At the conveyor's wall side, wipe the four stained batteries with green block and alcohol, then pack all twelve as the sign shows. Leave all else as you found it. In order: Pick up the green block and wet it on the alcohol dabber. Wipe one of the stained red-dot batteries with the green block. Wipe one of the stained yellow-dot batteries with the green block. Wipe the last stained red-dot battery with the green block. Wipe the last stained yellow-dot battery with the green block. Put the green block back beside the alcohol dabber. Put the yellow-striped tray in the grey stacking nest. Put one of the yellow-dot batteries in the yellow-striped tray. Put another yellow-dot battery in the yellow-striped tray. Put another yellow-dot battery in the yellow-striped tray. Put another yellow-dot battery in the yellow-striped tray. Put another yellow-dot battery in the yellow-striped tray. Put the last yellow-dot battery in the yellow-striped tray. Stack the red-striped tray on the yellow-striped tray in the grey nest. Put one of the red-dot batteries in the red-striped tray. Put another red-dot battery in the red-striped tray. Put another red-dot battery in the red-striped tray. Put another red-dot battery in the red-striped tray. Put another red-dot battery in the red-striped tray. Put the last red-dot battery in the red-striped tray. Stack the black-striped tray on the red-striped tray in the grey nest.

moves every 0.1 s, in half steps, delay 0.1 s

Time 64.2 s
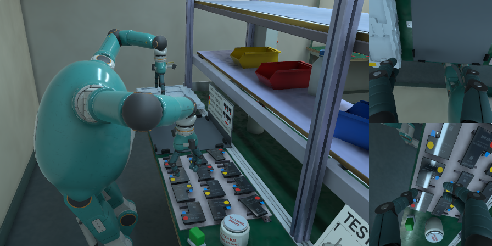C524 R504654486502600500582498557049t500466645i512532647m488532646e477572418 L472629636500600500523500403126t500575645i512426646m488426646e410572678

B498538500
B498539500
B499540500
B499540500
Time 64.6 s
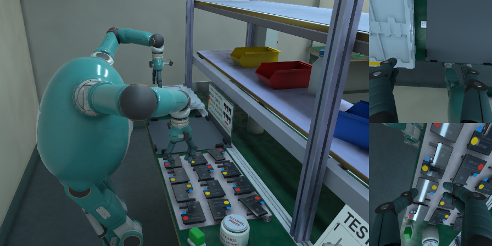C524 R499654502502600500582498557049t500466645i512532647m488532646e473572434 L468629651500600500523500403126t500575645i512426646m488426646e405572693

B499541500
B498541499
B498541499
B498540500
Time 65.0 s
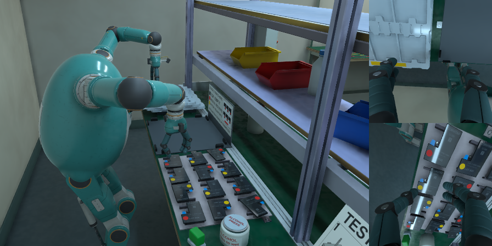C524 R494654519502600500582498557049t500466645i512532647m488532646e468572451 L463629668500600500523500403126t500575645i512426646m488426646e401572710

B499540500
B499540500
B499540500
B498539500
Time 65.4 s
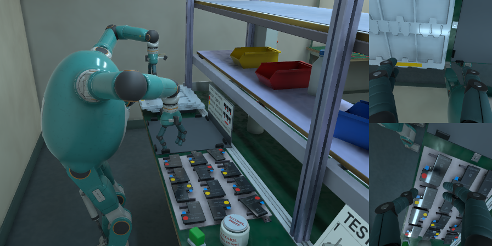C524 R490654535502600500582498557049t500466645i512532647m488532646e463572468 L459629685500600500523500403126t500575645i512426646m488426646e396572727

B498538500
B498537500
B499536500
B499535499
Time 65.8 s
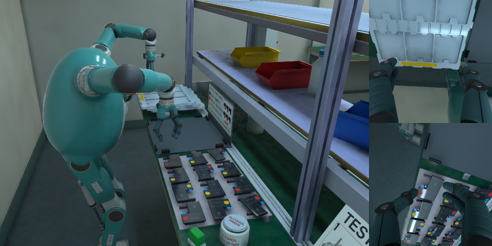C524 R485654551502600500582498557049t500466645i512532647m488532646e458572484 L454629701500600500523500403126t500575645i512426646m488426646e392572743

B499534499
B499533500
B499531500
B499529500
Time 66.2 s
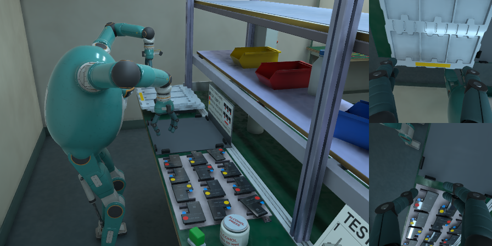C524 R481654565502600500582498557049t500466645i512532647m488532646e454572498 L450629715500600500523500403126t500575645i512426646m488426646e388572757

B499527500
B499525500
B499524500
B499522500
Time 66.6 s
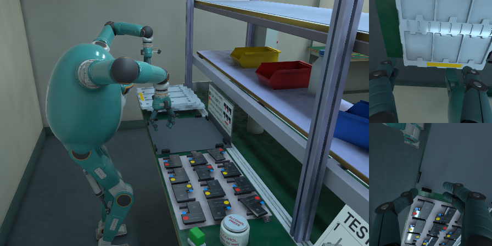C524 R478654577502600500582498557049t500466645i512532647m488532646e451572509 L447629727500600500523500403126t500575645i512426646m488426646e385572769

B499520500
B499517500
B499515500
B500513500
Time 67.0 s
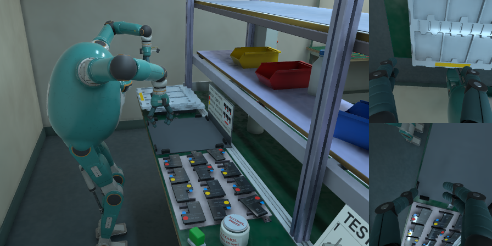C524 R475654585502600500582498557049t500466645i512532647m488532646e449572518 L445629735500600500523500403126t500575645i512426646m488426646e382572777

B500511500
B500508500
B499505500
B500503500
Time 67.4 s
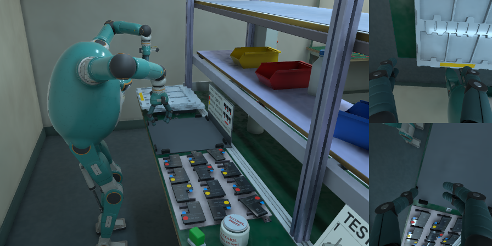C524 R474654590502600500582498557049t500466645i512532647m488532646e448572522 L443629740500600500523500403126t500575645i512426646m488426646e381572782

hold
hold
hold
hold
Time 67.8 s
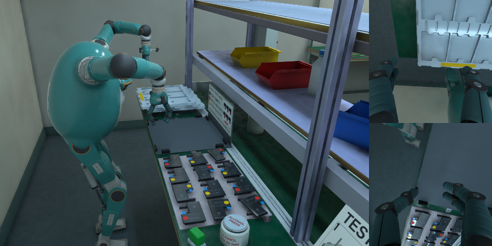C524 R474654591502600500582498557049t500466645i512532647m488532646e447572523 L443629740500600500523500403126t500575645i512426646m488426646e381572782

R504498500498500505500t500498500i500502500m500502500 L503500501495500498500
R512496504494500511500t500490500i500510500m500510500 L505500502490500497500
R521492509491500521500t500482500i500518500m500519500 L508502503483500496500
R523490515488502526500t500476500i500525500m500525500 L513506506478500493500
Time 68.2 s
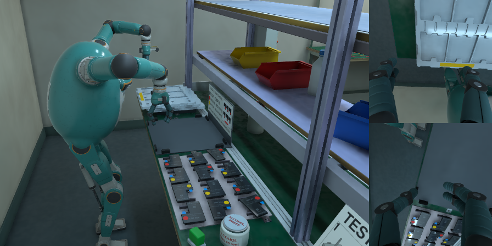C524 R475653591498600498582503557053t500464645i512535647m488535647e450572525 L444629740501600497523496403126t500575645i512426646m488426646e379572782

R521490526491512521500t500472500i500524500m500524500 L523520510480500493500
R518492540494524511500t500474499i500522500m500522500 L537536512487500494500
R513496551498532505500t500483499 L547556512492500497500
R508500559501536502500i500511499m500511499 L553568514
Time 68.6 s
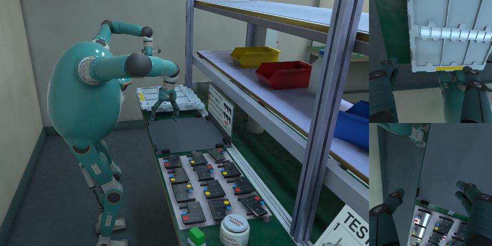C524 R479651596483598493585518549113t500433646i512563647m488563647e461573533 L449633742506598483523483404126t500575645i512426646m488426646e377572783

R506500562500536500500 L551570515
R505500564500536500500t500499500m500503500 L545562513
R505500564502538499500e530496540 L533546509
R505500562502538499500 L521528505
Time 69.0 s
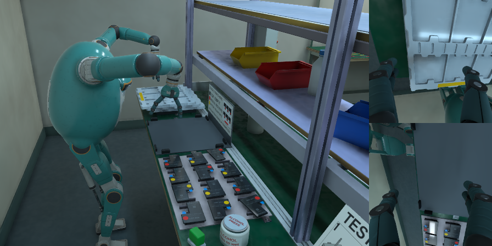C524 R480651610481598497595519524126t500425645i512574646m488574646e469575542 L459647745506598482523481405126t500575645i512426646m488426646e387580784

R504498561500536500500 L510512503
R505498562500536500500
R506500562501538497500
R505502562502538499500
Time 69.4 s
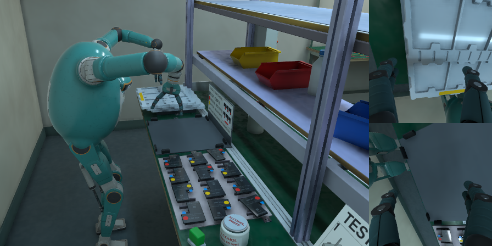C524 R481651623481598502598519497126t500424645i512574646m488574647e475574551 L463651746506598482523481404126t500575645i512426646m488426646e390583784

R505500562500538500500
R505500562500536500500
R506500562502536499500e516494547
R505500562502538499500
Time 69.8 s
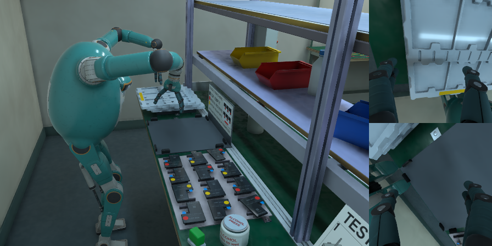C524 R482651637482598507594519470126t500424645i512574646m488574647e480575560 L462651745506598482523481404126t500575645i512426646m488426646e390583784

R505498562500538500500 L500502500
R505500562500536500500
R505500564502536499500
R505500562502538499500
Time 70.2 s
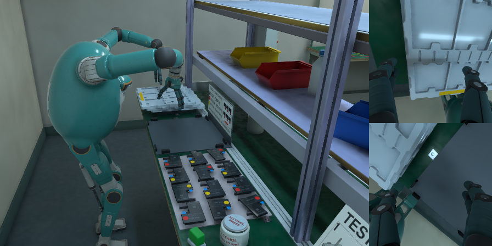C524 R483651651485598512582519446126t500424645i512574646m488574647e483574571 L462651745506598482523481404126t500575645i512426646m488426646e390583784

R505500562500538500500
R505500562500536500500
R503500565500536500500
R505500562501538497500e501490558
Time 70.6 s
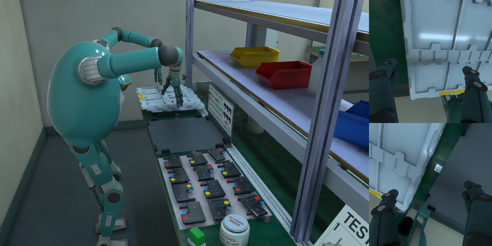C524 R484651665489598516564519425126t500424645i512574646m488574647e485574582 L462651745506598482523481404126t500575645i512426646m488426646e390583784

R505500562501538497500e496488557
R505498562502536499500e496492557
R504498561500534500500
R504502554500532500500
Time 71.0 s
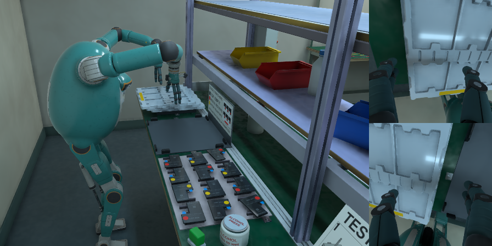C524 R485651678494598518541519411126t500424645i512574646m488574647e484572595 L462651745506598482523481404126t500575645i512426646m488426646e390583784

R503498542502524499500
R502498527502516499500
R501500513500508500500
hold
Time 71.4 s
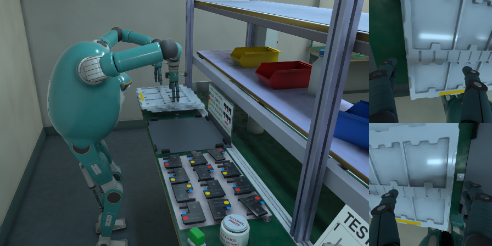C524 R485651688497598519524519405126t500424645i512574646m488574647e483572604 L462651746506598482523481404126t500575645i512426646m488426646e390583784

L500500500
hold
hold
R491512499 L497512497
R480526499 L495524493497500499500
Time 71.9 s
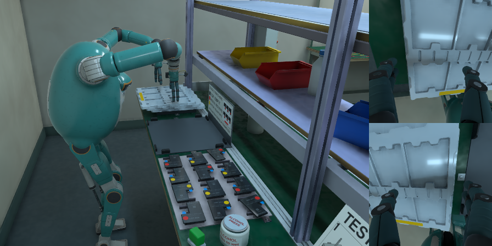C524 R485651688498598519523519404126t500424645i512574646m488574647e483572604 L462651745506598482523481404126t500575645i512426646m488426646e390583784

R480532499501498502500 L495532493
R489530498 L496530495
R493530498 L499530496
R497530499 L500528500
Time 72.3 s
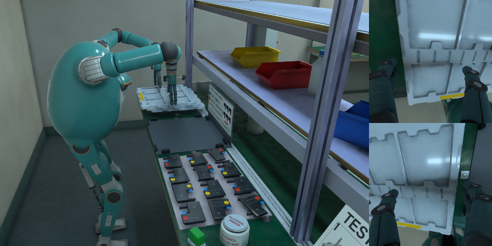C524 R482657688497598519523519405126t500424645i512574646m488574647e484575605 L461657744507598481523480405126t500575645i512426646m488426646e390585784

R500528500 L501526502
R501522502 L501522502
R500512500 L500514500
R500504500
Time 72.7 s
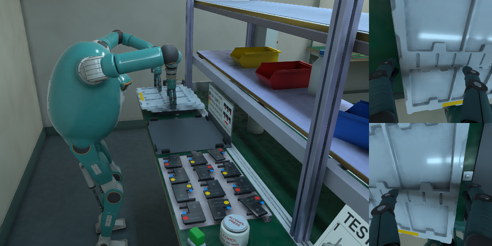C524 R481663688497598519523519405126t500424645i512574646m488574647e484578606 L462662744507598481523480405126t500575645i512426646m488426646e390587784

hold
hold
hold
R500498511 L504500488
R497498520e493496522 L507498478
